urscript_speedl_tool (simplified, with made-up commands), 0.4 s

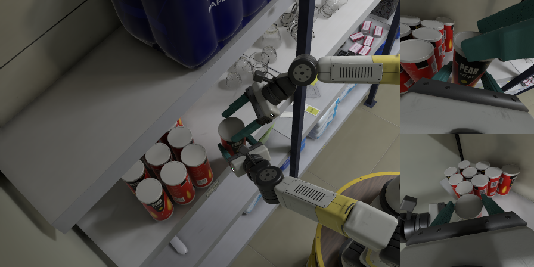R -69 962 628, -79 58 -21, -27 -1 96, 79. L -72 1057 630, -39 45 80, 90 0 44, 75. Camera 1199, -14 84 53, 99 17 0

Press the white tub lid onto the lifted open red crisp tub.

right: speedl(in_tool([-0.009, 0.001, 0.009, -0.01, 0.11, 0.00]), a=5)
right: rq_move(79)
left: speedl(in_tool([0.000, 0.000, 0.000, 0.00, 0.00, 0.00]), a=5)
left: rq_move(88)
